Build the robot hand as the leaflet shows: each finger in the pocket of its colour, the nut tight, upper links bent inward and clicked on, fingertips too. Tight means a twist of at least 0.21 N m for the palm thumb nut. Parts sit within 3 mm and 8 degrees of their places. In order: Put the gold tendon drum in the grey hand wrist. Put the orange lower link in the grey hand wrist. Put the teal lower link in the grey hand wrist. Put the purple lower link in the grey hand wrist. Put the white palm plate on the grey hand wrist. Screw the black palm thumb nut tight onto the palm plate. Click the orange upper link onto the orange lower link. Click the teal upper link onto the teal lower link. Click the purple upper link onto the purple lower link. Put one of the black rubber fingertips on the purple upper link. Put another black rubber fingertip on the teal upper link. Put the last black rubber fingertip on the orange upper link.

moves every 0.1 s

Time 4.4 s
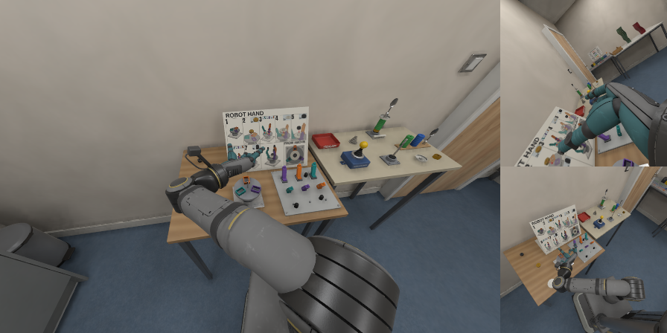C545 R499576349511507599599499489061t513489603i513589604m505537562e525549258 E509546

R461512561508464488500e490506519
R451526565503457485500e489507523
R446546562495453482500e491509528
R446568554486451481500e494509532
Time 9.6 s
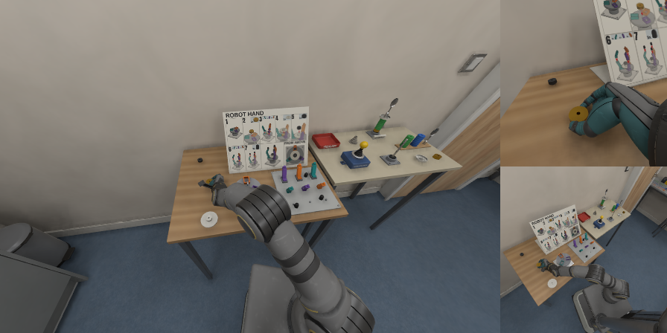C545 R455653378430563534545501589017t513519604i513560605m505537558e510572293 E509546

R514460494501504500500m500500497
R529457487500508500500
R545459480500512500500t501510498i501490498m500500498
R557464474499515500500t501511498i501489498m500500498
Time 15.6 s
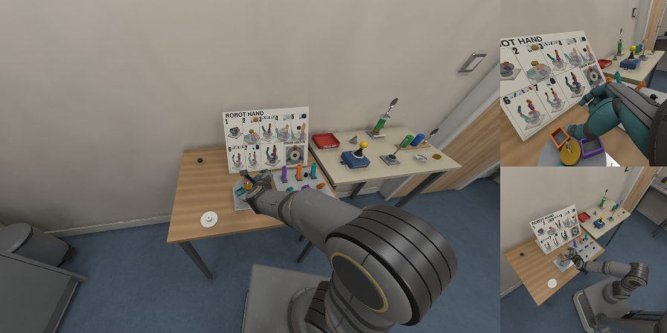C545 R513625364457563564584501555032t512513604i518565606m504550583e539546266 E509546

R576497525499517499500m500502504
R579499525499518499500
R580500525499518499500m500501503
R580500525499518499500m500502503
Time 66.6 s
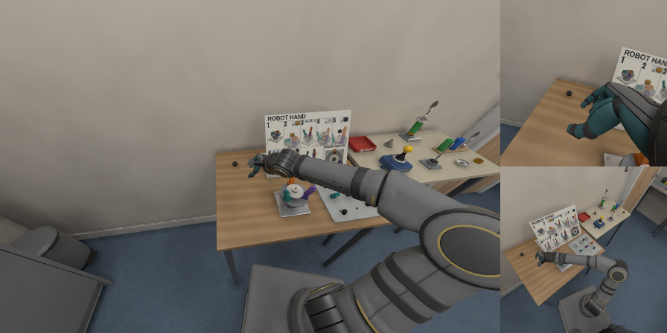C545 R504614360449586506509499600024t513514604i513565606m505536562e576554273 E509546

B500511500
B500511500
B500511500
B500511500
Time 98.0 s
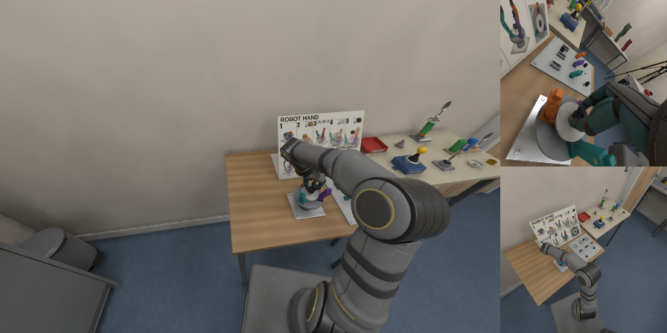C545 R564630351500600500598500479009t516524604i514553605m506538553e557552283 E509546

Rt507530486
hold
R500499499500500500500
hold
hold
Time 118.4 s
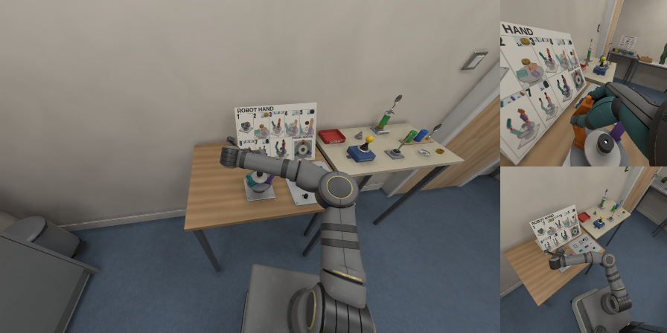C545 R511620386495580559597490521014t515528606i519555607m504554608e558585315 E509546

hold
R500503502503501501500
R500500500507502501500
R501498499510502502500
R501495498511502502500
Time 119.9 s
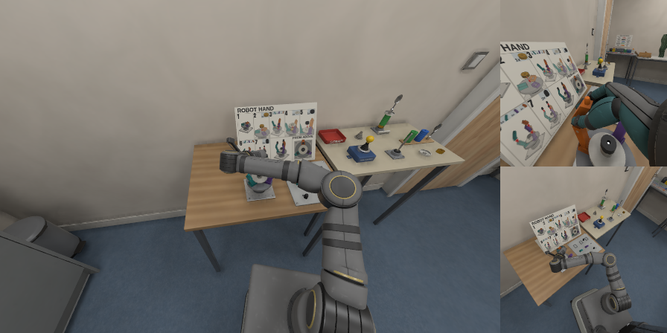C545 R511617385496571570598490516014t513528606i519554607m504554609e559584314 E509546

R501492500
R501493500
hold
hold
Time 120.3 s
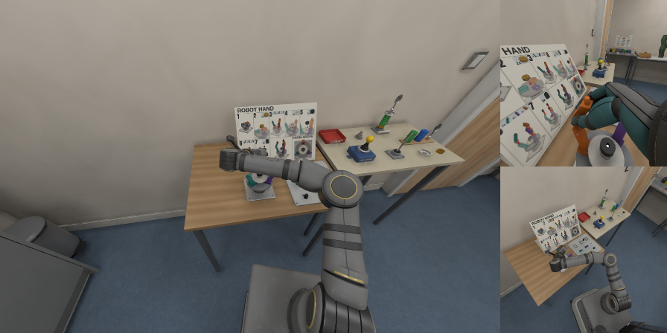C545 R511615385496571570598490516014t513528606i519554607m504554609e559583313 E509546

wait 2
R500500500
R500502500501501502500
R501503500502502503500
R501504500502502504500
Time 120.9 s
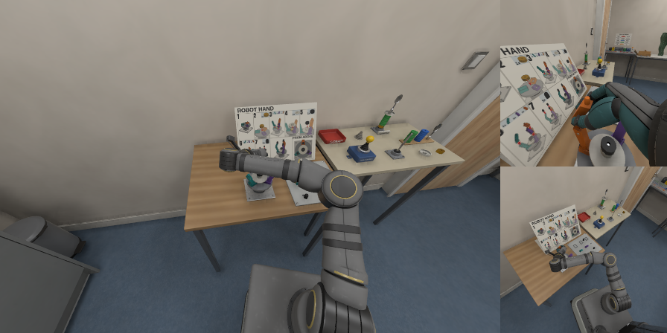C545 R511616385495570571599492515014t513528606i519554607m504554609e559583314 E509546

R501504500502502503500
R501505500
R501506500
R501506500
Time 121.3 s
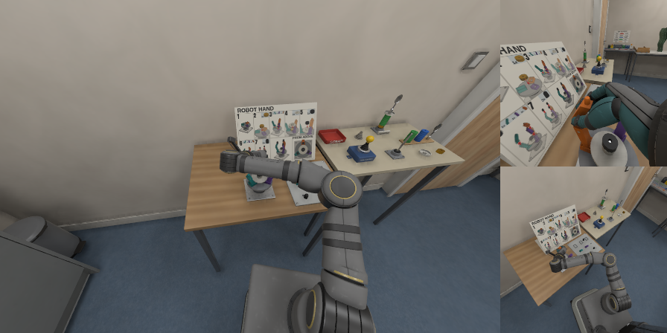C545 R511618385495569572599494513014t513528606i519554607m504554609e559584314 E509546

R501506500
R501506500
R501505500
hold
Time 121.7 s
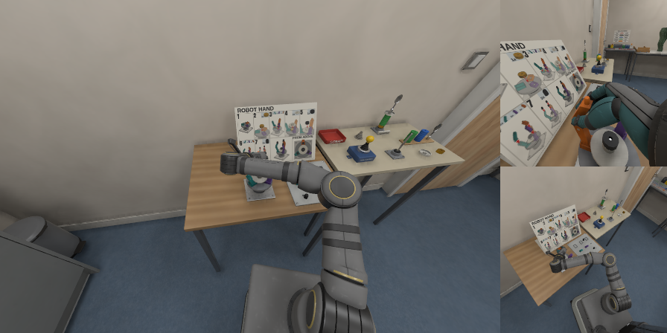C545 R511619385495569572599494513014t513528606i519554607m503554609e559584314 E509546

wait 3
R500501500
R500501500499499500500
hold
R501501500
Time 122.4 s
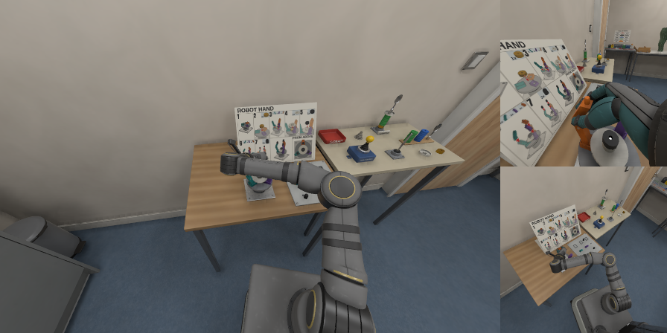C545 R511620385494570571599494514014t513528606i519554607m503554609e559585314 E509546

hold
hold
Rt501511497i499493498m500497498
Rt503521492i499487496m500489495
Rt502521492
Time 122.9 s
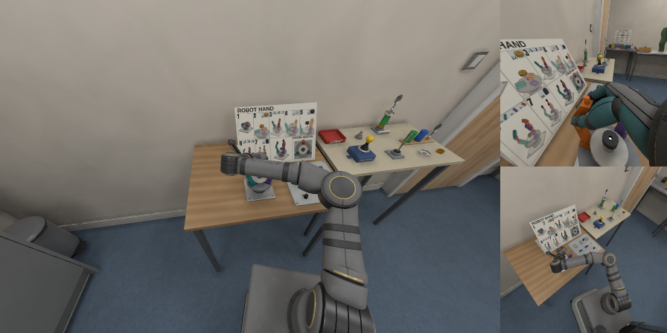C545 R511620385494570571599494514014t513528606i519555607m503554608e559585314 E509546

hold
Rt500520492i498487496
hold
Rt499521492
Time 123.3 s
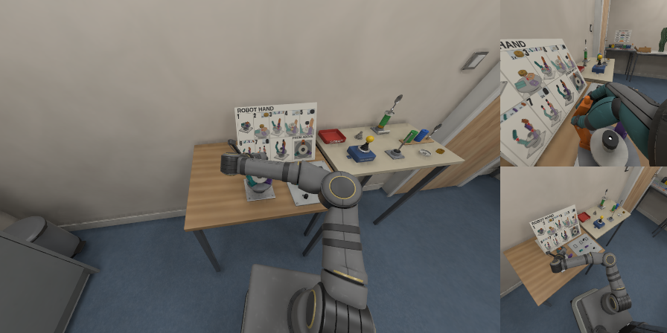C545 R511620385494570571599494514014t513528605i518554607m503554608e559585314 E509546

hold
hold
R501503501498499500500
R501505502496499500500
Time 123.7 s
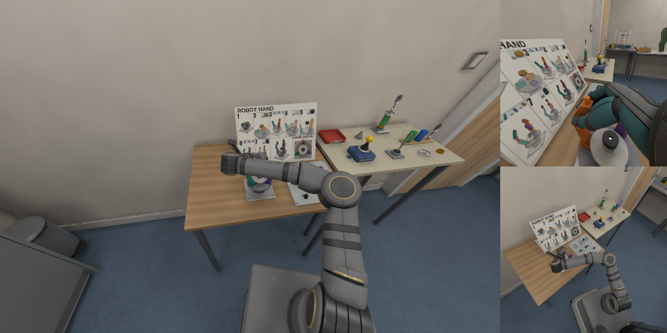C545 R511620385494570571599494514014t513528605i518554607m503554608e559585314 E509546

R501506502495498500500
R501507502494498499500
R501508503493498499500
R500508503492499499500
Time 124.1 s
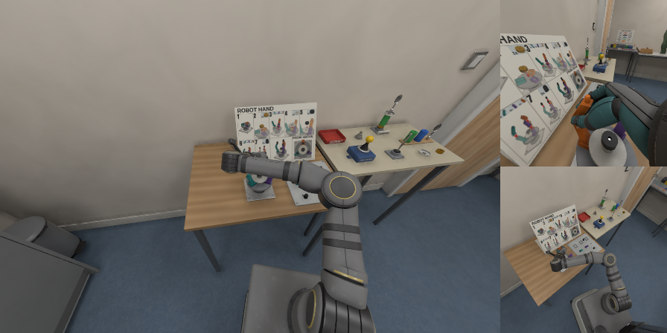C545 R511621385493574567598494517013t514528605i518555607m503554608e559585315 E509546

R500507504492499499500
R500507504493500499500
R500507504495500499500
hold
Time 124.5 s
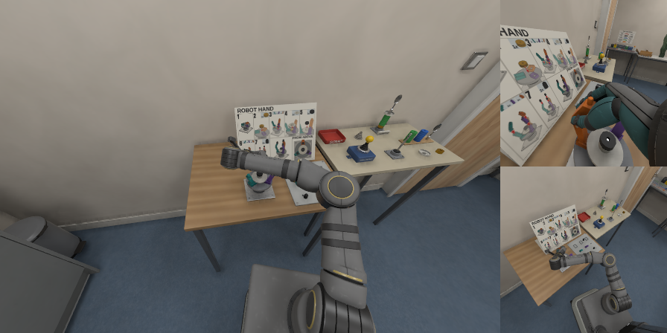C545 R511621386494578562598494517013t514528605i518554607m503554608e558585315 E509546

hold
hold
R501504502502501501500
R501501500507502502500e504502500
R501498499510502502500
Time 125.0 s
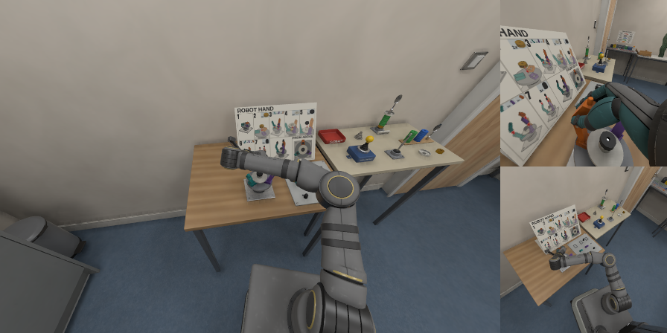C545 R511621386494577564598494517013t514528605i518554607m503554608e558585315 E509546

R501495498511503502500
R501495499508502501500
hold
R501496499
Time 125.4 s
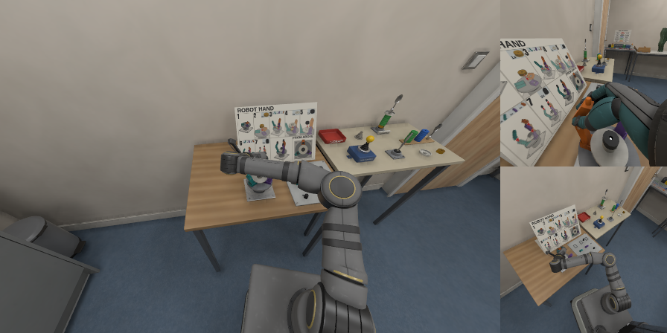C545 R511620385494570571599494514014t511528605i518554607m503554608e559584314 E509546

hold
hold
Rt502503498i500504500m500506500
Rt505483499i500511500m500511500
Rt509483499
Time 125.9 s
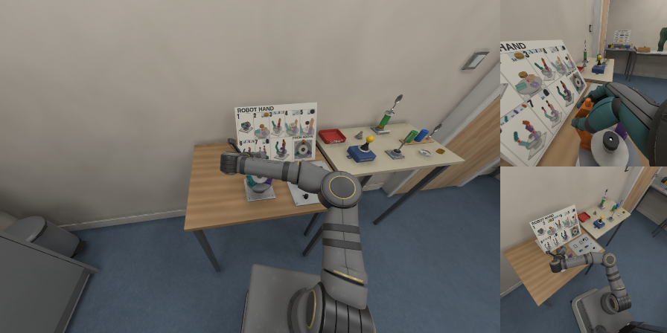C545 R511619385494569572599494514026t513522605i518560607m503561608e559584314 E509546

Rt509479499i500510500m500510500
Rt500489499i500503499m500503499
Rt495499500i500499499m501500498
Rt494505500i500498499m501498498
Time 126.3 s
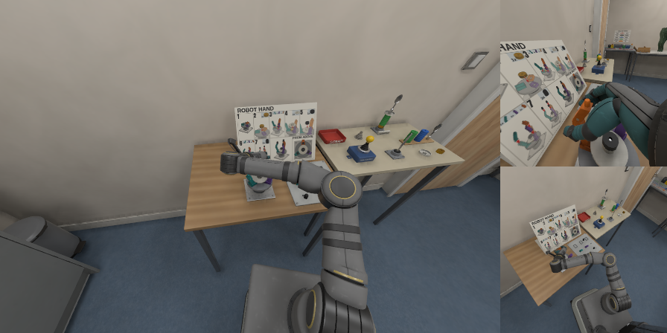C545 R511619385494570572599494514043t515509604i518565606m503565606e559584314 E509546

Ri500499499
Rt498504500
hold
hold
R501490495
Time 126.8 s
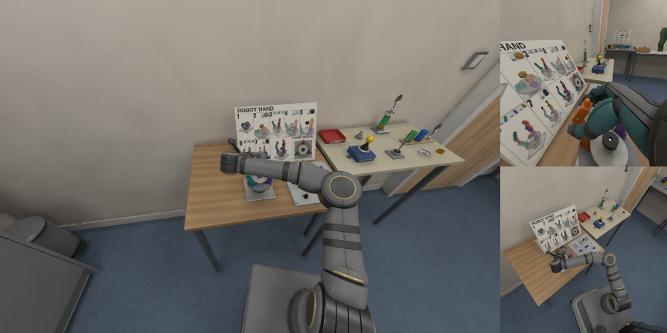C545 R511619385494570572599494514038t513514604i518564605m504564606e559584314 E509546

R503480490
R511464486499500501500
R524456485498500501500e518465475
R545464484495500501500e534463465
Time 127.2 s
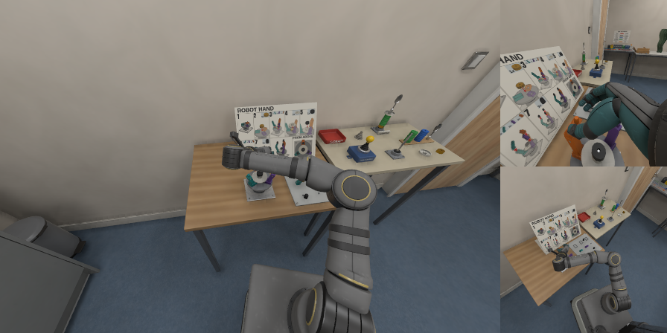C545 R515608381494570571599495514038t513514604i518564605m504564606e563579310 E509546

R564479483493500501500e548471459
R577494482492500501500e559486457
R582505482491500501500e561498457
R578520483491499501500e557508459
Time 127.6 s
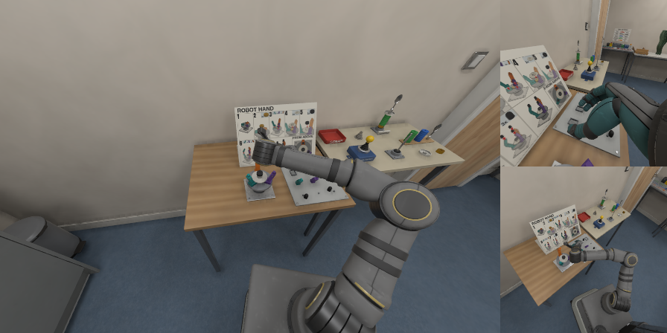C545 R539606375492576564599497515038t513514604i518564605m504564606e580572297 E509546

R570536485492500501500e550515464
R556555488493500501500e541524475
R543567490495500501500e532529486
R531570493496500501500e523529494
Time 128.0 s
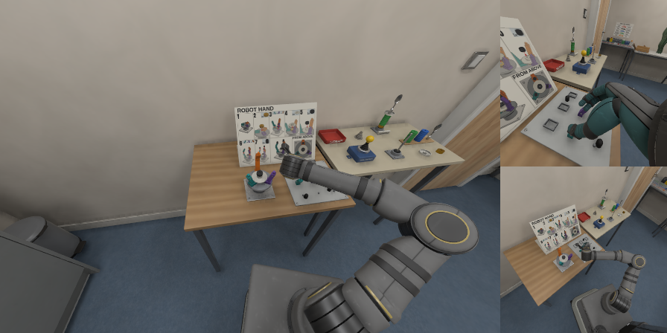C545 R557624371491581559599500515038t513514604i518564605m504564606e594578288 E509546

R522566495497500500500e516525499
R514553499498500500500
R507539503
R503523503
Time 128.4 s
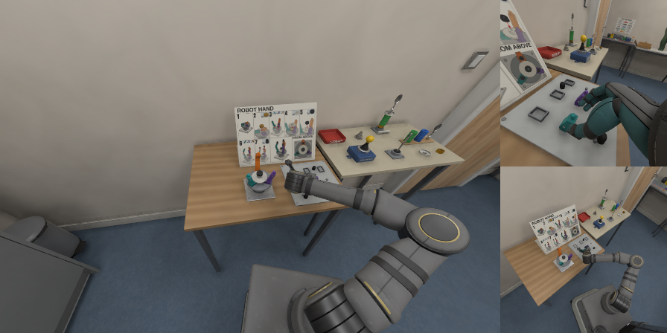C545 R562641371491582557599500516038t513514604i518564605m504564606e598585288 E509546

hold
hold
hold
hold
R499509507
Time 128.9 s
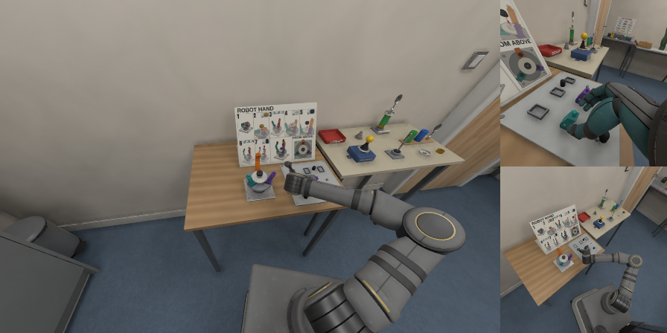C545 R562643371491582557599500516038t513514604i518564605m504564606e598586289 E509546

R498518512
R497525516
R497524516
R498517511
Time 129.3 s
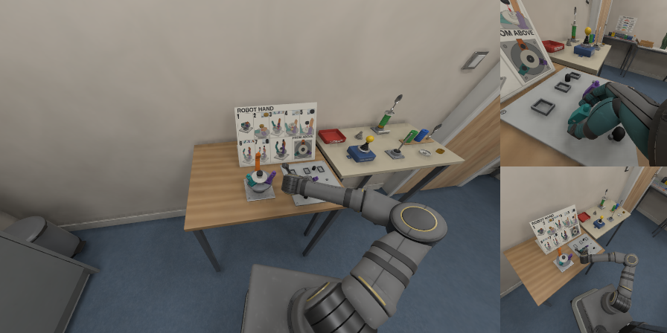C545 R561650376491582557599500515038t513514604i518564605m504564606e596589294 E509546

R499509506
hold
hold
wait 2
Rt500506500i500493500m500495500
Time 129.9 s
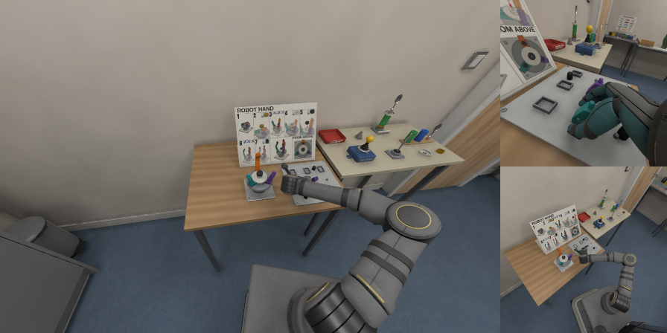C545 R561652377491582557599500515038t513514604i518564605m504564606e595590295 E509546

Rt499509501i501495501m499495501
Rt499509501i501495501m499495501
Rt500509500i501495500m500495501
Rt501511499i500495500m500494500
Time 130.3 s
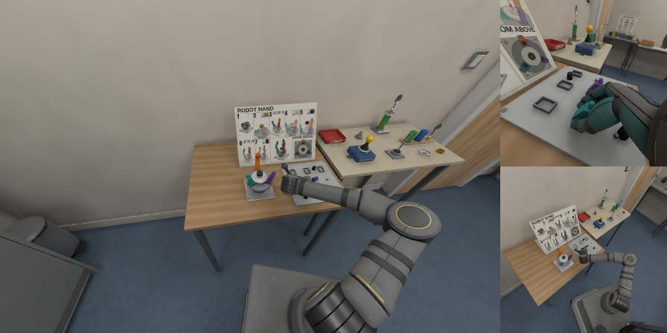C545 R561651377491582557599500516021t512524605i519557606m503558607e595590295 E509546

Ri500495500m500493499
Rt501509499i499495500m500493499
Rt501513498m501492499
Rt501515497i499495500
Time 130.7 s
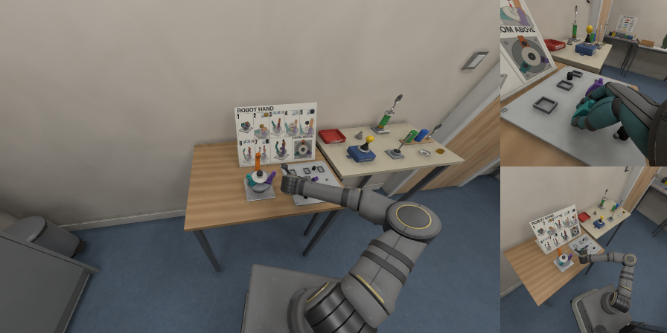C545 R560651377491582557599500516015t513527606i518555607m503554608e595590295 E509546

Rt500516495i499494499m501493498
Rt499516496
Rt499515496
Rt499515496
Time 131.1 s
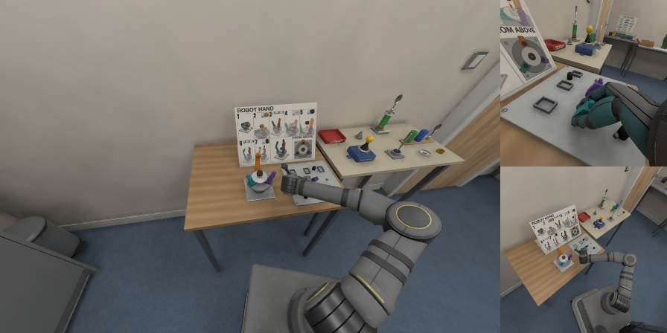C545 R560651377491582557599500516014t512528606i518555607m504554608e595590295 E509546

hold
R501495500
R500485500e502497496
R497470500500496500500
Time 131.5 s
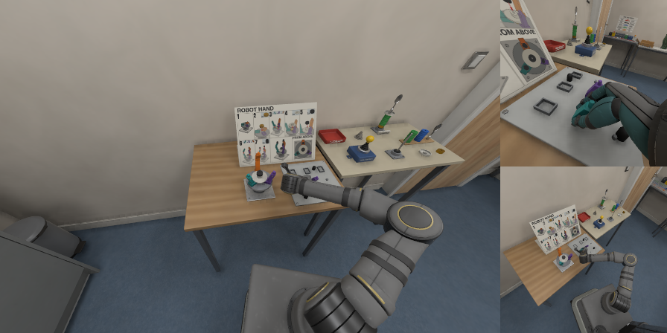C545 R560649377491582557599500516014t511528606i518555607m504555608e595590295 E509546

R492453498500489500500
R487439497500481500500e508478473
R482429495500475500500e510478468
R478429494500471500500e511485468
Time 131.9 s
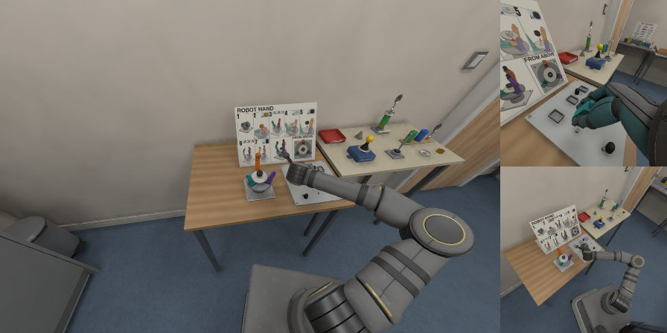C545 R556629376480582553594500535014t511528606i518555607m504555608e598584287 E509546

R473436493500468500500e511492472
R471451493500466500500e512501478
R469467493500465500500e512509485
R468481493501464500500
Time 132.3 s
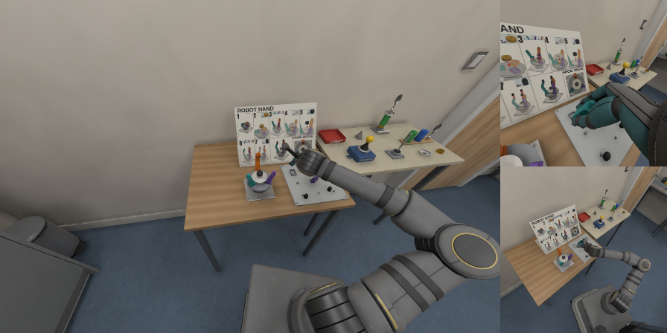C545 R545614373462582542574500568014t511528606i518555607m504555608e601582280 E509546

R468491493501464500500
R467496494501464501500
R467499494500465501500
R466500494500465501500e504524511
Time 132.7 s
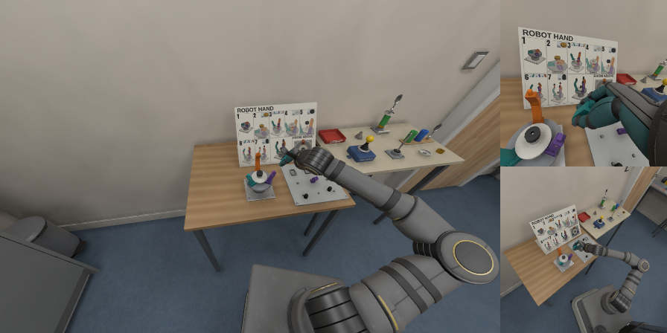C545 R534613370448582524541500591014t511528606i518555607m504555608e604588279 E509546

R466500494500465500500e502526516
R466500494500464500500e499527520
R466500494500464500500e495527524
R465500494500464500500
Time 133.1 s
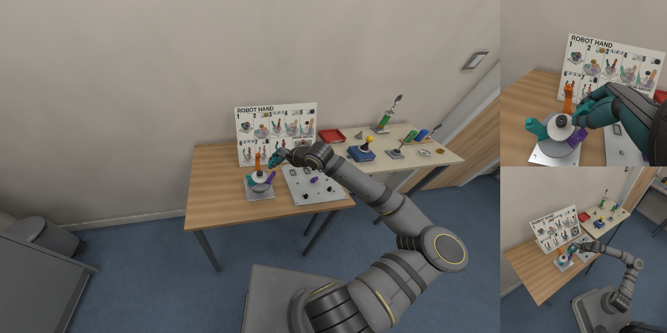C545 R522613367443582501502500600014t511528606i518555607m504555608e604596285 E509546

R465500493500465500500
R464500493500465500500
R464500493500465501500
R466500494500466501500e474519535
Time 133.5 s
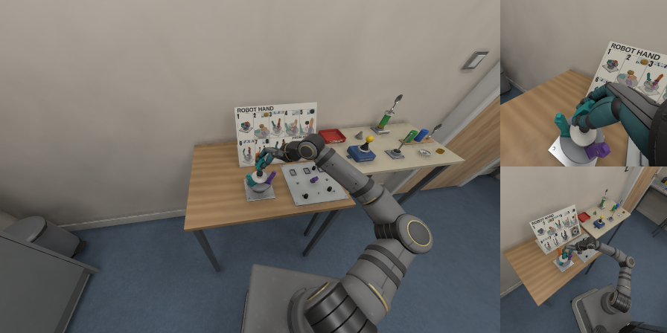C545 R511613364447582479464500593014t511528606i518555607m504555608e599602295 E509546

R469499495501469501500
R474502495501475500500
R481507496501482500500
R489509497500489500500
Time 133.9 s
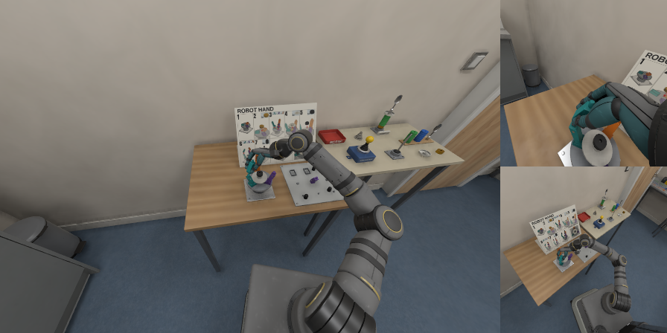C545 R503615362455582466440500580014t511528606i518555607m504555608e591607304 E509546

hold
hold
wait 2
R500500500
R501502500502503501500
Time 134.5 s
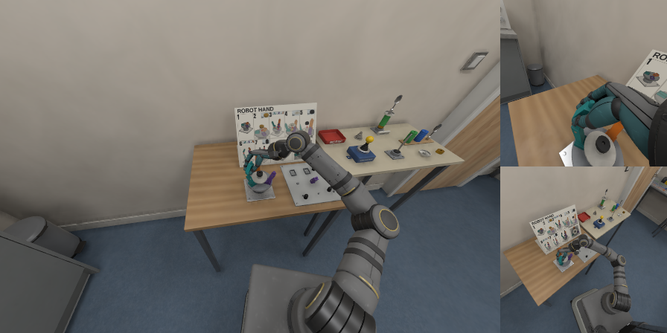C545 R502616362456582465437500578014t511528606i518555607m504555608e590608305 E509546

R501503499503505501500
R501505499503505501500
R501505499
R501506500
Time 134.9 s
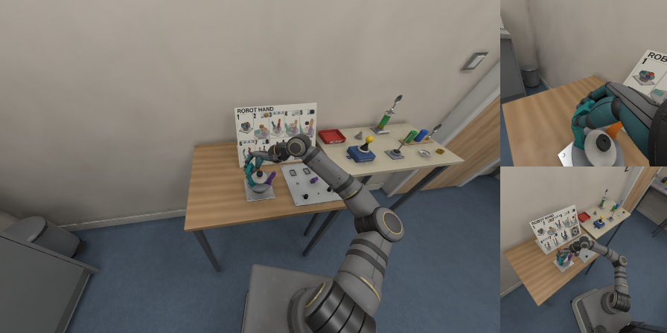C545 R502617362453583469441497581014t511528606i518555607m504555608e592609303 E509546

R501506500
R500506500
R500506500
hold
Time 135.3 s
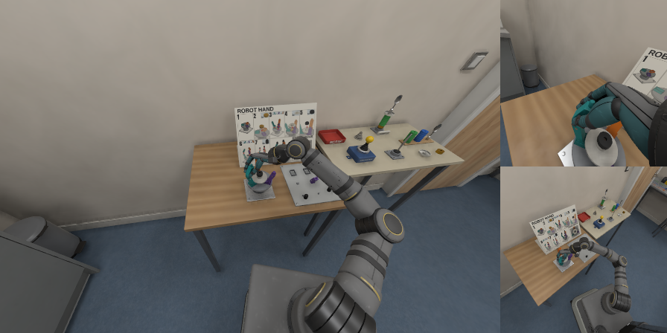C545 R502619362453583469441497581014t511528606i518555607m504555608e592610303 E509546

hold
hold
hold
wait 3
R499500500
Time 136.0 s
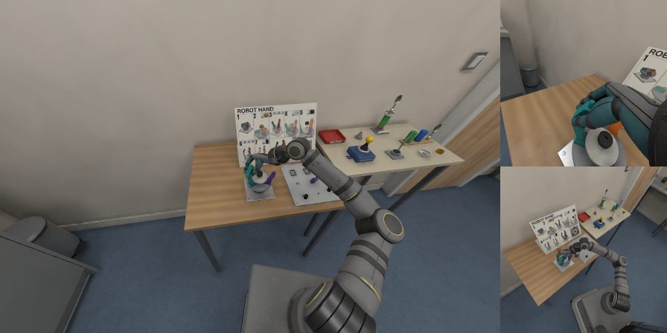C545 R502620362453583469441497581014t511528606i518555607m504555608e593610303 E509546

hold
hold
hold
R500501500t503506497
R500502500501500500500t504504497
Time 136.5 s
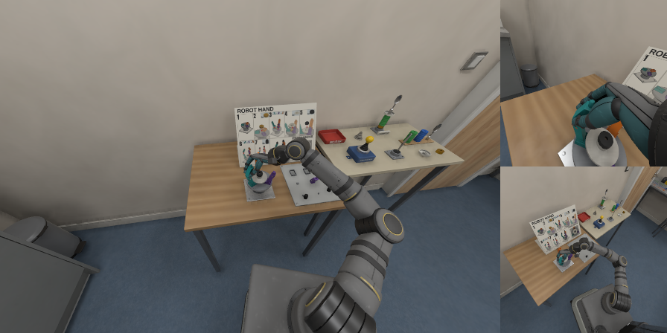C545 R502620362453583469441497581015t511528606i518555607m504555608e592610303 E509546

Rt504503497
Rt504508497
Rt503515495
R500500499t502520494
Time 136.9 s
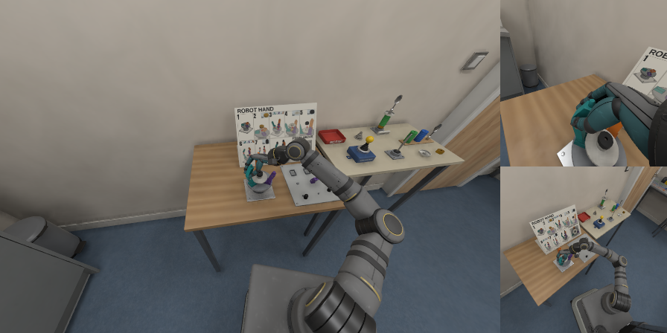C545 R502620362453583470441496581015t514526605i518554607m504553607e593610303 E509546

hold
hold
Rt500515496i500488497m500488495
Rt501522493i500486496m500485493
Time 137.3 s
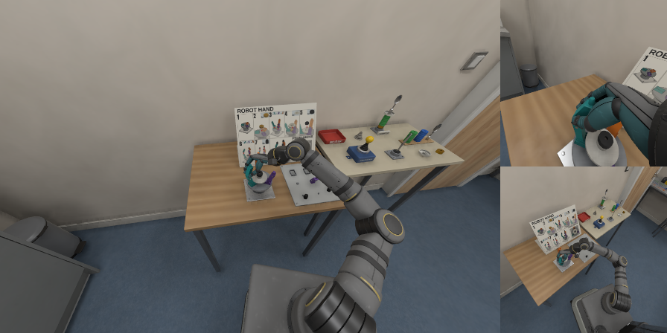C545 R502620362453583470441496581014t513528605i518555607m504554608e593610303 E509546

Rt500522493m500486493
Ri499488496m501487494
Rt501524491
hold
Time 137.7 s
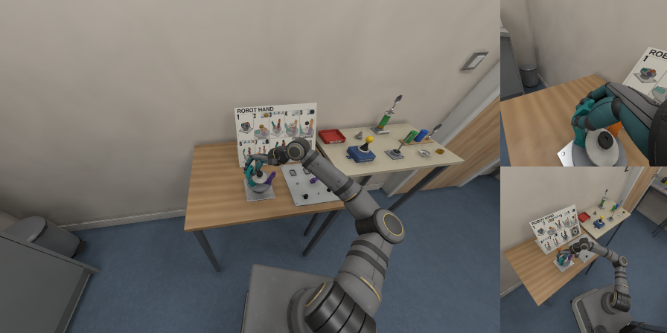C545 R502620362453583470441496581014t512527606i518553607m503553607e593610303 E509546

hold
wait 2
R499502500501499498500
R499504499502498497500
R498505499503498496500
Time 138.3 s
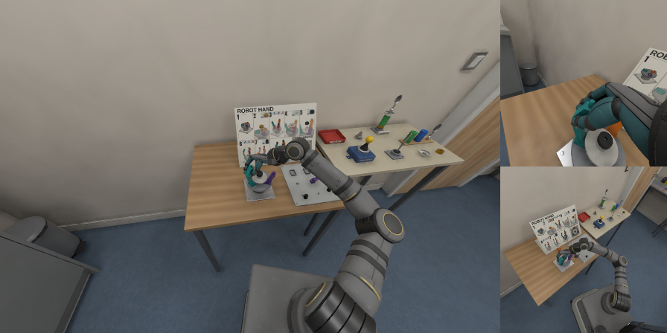C545 R502620362455584471440496580013t513528606i518554607m504553607e592610303 E509546

R498507498504498495500e498501502
R497507498504498494500e498500502
R497507498504499494500e499497501
R497507498504499494500
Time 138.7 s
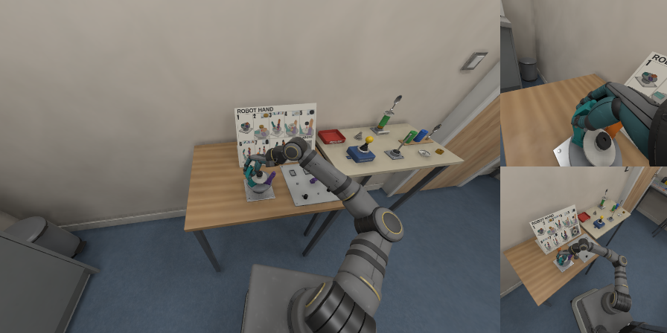C545 R502621362460588474439495579013t513528606i518554607m504553607e592609304 E509546

R497506498503500495500
hold
hold
hold
R499503500498500502500
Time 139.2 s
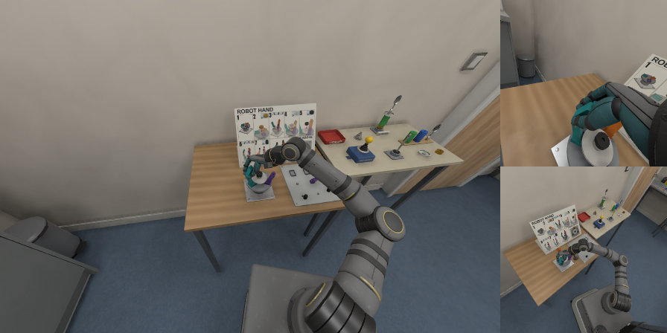C545 R501622362463590476439495579013t513528606i518554607m504554607e591608304 E509546

R500500500495501505500
R501498501493502508500
R502495501492503509500
R501495501494503507500
